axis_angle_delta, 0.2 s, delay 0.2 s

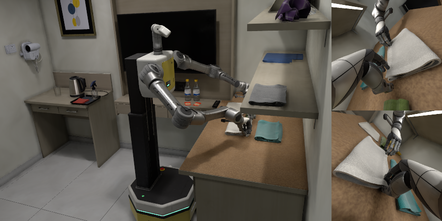R 658 -54 22, 22 17 -96, 23 95 22, 7, tips 17 40 134, 26 67 136, 6 59 135, -11 57 131. L 659 190 33, 22 -20 -96, -21 95 -25, 45, tips 14 -20 134, 25 -81 135, 6 -82 135, -12 -82 131. Base. Camera 872 -1828 887, -37 86 -36, 93 37 -7

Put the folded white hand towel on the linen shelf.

right position: 0.0 0.0 -0.3; rotation: -0.70 0.72 0.01 0.2; gripper: 0.0; thumb: 0.1 1.1 -0.4; index: -0.1 -0.7 -0.1; middle: 0.0 -0.2 -0.1; ring: 0.0 0.0 0.0
left position: 0.4 -0.6 -0.5; gripper: 4.5; thumb: 0.0 0.0 0.0; index: 0.0 0.0 0.0; middle: 0.1 0.0 0.0; ring: 0.0 0.1 0.0
base: 0.0 0.0 0.0
